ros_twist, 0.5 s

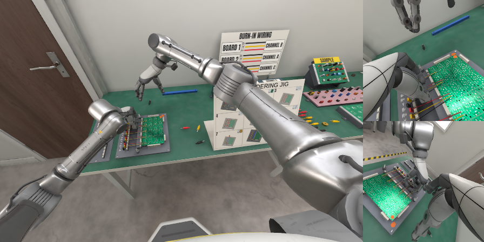R 723 56 149, -1 0 -100, -26 97 0, 104, tips 9 -10 133, 25 112 135, 7 113 135, -11 113 131. L 644 153 29, -5 -25 -97, -100 4 4, 0, tips 18 -39 122, 19 -62 124, 6 -47 80, -10 -44 71. Base. Camera 134 -9 597, 65 -10 -75, -15 -99 0

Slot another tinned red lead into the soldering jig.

right_twist: {linear: {x: 0.000, y: -0.001, z: 0.000}, angular: {x: 0.00, y: 0.00, z: 0.00}}
right_gripper: {position: 0.104}
right_thumb: {thumb_x: 0.000, thumb_y: 0.000, thumb_z: 0.000}
right_index: {index_x: 0.000, index_y: 0.000, index_z: 0.000}
right_middle: {middle_x: 0.000, middle_y: 0.000, middle_z: 0.000}
right_ring: {ring_x: 0.000, ring_y: 0.000, ring_z: 0.000}
left_twist: {linear: {x: -0.001, y: -0.002, z: -0.027}, angular: {x: -0.01, y: 0.00, z: 0.00}}
left_gripper: {position: 0.000}
left_thumb: {thumb_x: 0.002, thumb_y: -0.009, thumb_z: 0.000}
left_index: {index_x: 0.002, index_y: 0.010, index_z: 0.000}
left_middle: {middle_x: 0.000, middle_y: 0.000, middle_z: 0.000}
left_ring: {ring_x: 0.000, ring_y: 0.000, ring_z: 0.000}
cmd_vel: {linear: {x: 0.000, y: 0.000}, angular: {z: 0.000}}
